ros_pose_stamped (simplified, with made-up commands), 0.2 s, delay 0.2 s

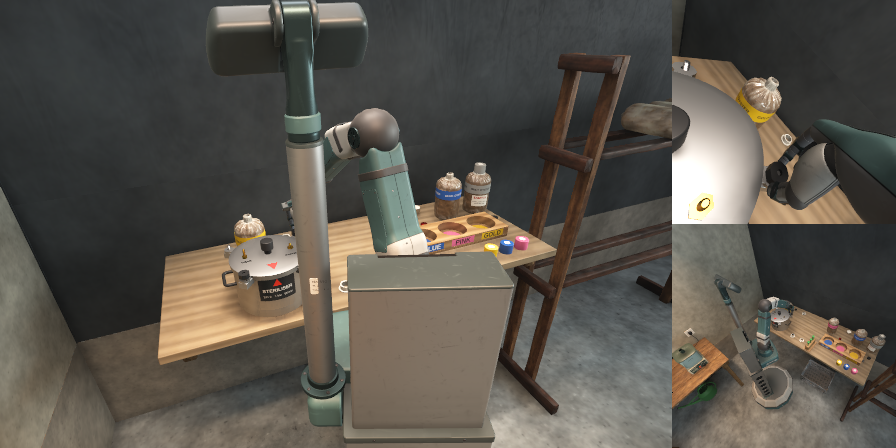R 509 289 176, 0 0 -100, 86 51 0, 14, tips 12 27 124, 15 66 125, 6 44 70. Base. Camera -577 114 762, 89 3 -46, 2 -100 -4
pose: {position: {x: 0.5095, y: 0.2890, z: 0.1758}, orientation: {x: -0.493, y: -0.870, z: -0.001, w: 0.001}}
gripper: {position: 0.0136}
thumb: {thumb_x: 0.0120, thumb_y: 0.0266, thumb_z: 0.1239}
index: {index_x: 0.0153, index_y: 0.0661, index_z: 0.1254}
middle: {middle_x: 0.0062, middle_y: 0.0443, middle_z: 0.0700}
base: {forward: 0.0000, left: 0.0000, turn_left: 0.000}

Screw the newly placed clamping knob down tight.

pose: {position: {x: 0.5101, y: 0.2875, z: 0.1763}, orientation: {x: -0.494, y: -0.869, z: -0.001, w: 0.001}}
gripper: {position: 0.0202}
thumb: {thumb_x: 0.0083, thumb_y: 0.0234, thumb_z: 0.1239}
index: {index_x: 0.0224, index_y: 0.0696, index_z: 0.1254}
middle: {middle_x: 0.0062, middle_y: 0.0443, middle_z: 0.0693}
